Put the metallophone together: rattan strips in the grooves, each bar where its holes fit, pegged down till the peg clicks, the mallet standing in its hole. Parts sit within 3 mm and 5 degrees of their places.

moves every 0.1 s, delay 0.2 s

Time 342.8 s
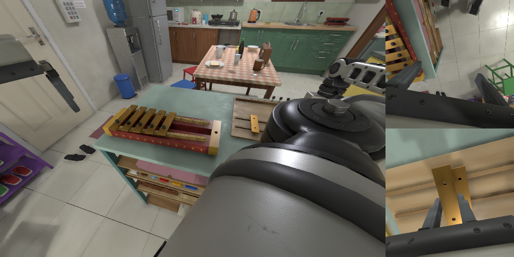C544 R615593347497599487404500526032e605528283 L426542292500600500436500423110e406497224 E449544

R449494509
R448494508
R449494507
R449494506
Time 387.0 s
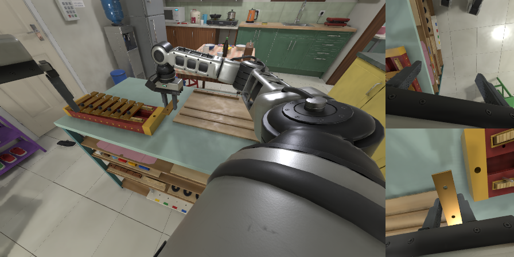C544 R471586367501600500405501531032e541541344 L426542292500600500436500423110e406497224 E449544

R449496499
R454500499500499501500
R469507500
R485511501501499500500
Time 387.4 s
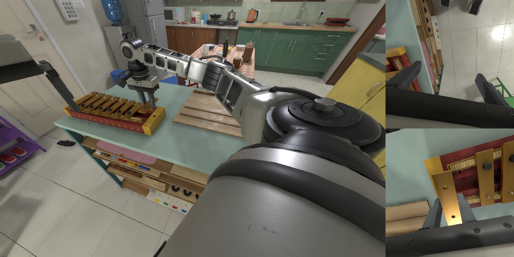C544 R448584367501600499405501530032e517541343 L426542292500600500436500423110e406497224 E449544

R496508501
R499503500
hold
hold
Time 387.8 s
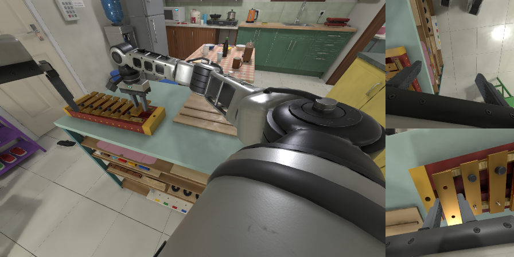C544 R442587367501600500404501529032e508542341 L426542292500600500436500423110e406497224 E449544

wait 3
R501499500
hold
hold
R500499499
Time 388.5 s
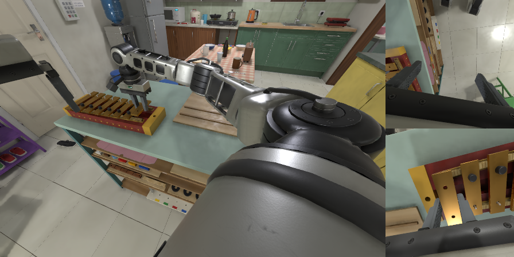C544 R442587367501600500404500529032e508542341 L426542292500600500436500423110e406497224 E449544

hold
R500501500
R500505500
R500509500500500501500
R500511500
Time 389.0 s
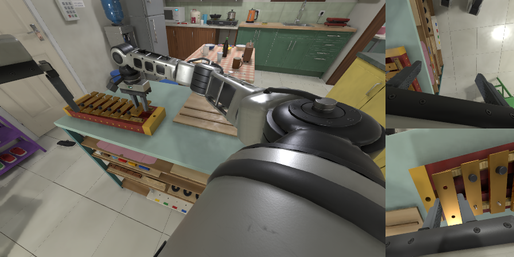C544 R442587367500600500404500529032e508542341 L426542292500600500436500423110e406497224 E449544

R500510500
R500508500
R500505500500500500510
R500502500500500500507
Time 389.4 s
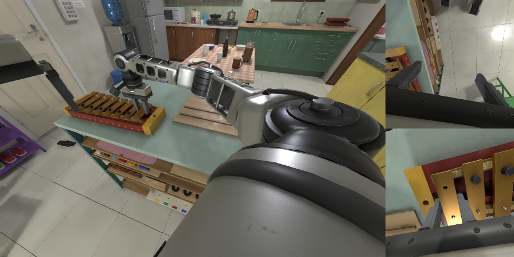C544 R442592367500600500404500529032e509544341 L426542292500600500436500423110e406497224 E449544

hold
hold
hold
hold
